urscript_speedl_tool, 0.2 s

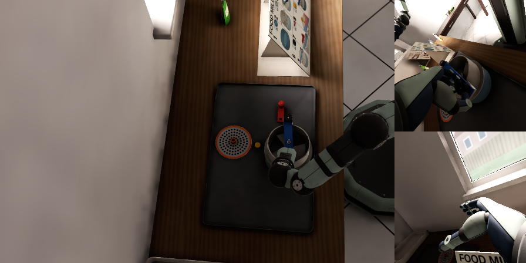R 61 1309 1058, -25 20 -95, -97 -8 23, 81, tips 13 -10 103, 18 89 104, 3 90 105, -11 90 102. L 90 1548 582, 0 100 0, -23 0 -97, 11, tips 14 -22 91, 16 -54 92, 6 -37 53, -8 -36 47. Base. Camera 2463, -12 90 42, 99 13 0

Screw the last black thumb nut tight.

speedl(in_tool([0.000, 0.000, 0.000, 0.00, 0.00, 0.00]), a=5) # right
rq_move(0) # right
set_thumb([0.000, 0.000, 0.000]) # right
set_index([0.000, 0.000, 0.000]) # right
set_middle([0.000, 0.000, 0.000]) # right
set_ring([0.000, 0.000, 0.000]) # right
speedl(in_tool([0.000, -0.003, 0.000, 0.01, 0.00, 0.16]), a=5) # left
rq_move(255) # left
set_thumb([0.000, 0.000, 0.000]) # left
set_index([0.000, 0.000, 0.000]) # left
set_middle([0.000, 0.000, 0.000]) # left
set_ring([0.000, 0.000, 0.000]) # left
set_base([0.000, 0.000, 0.00])
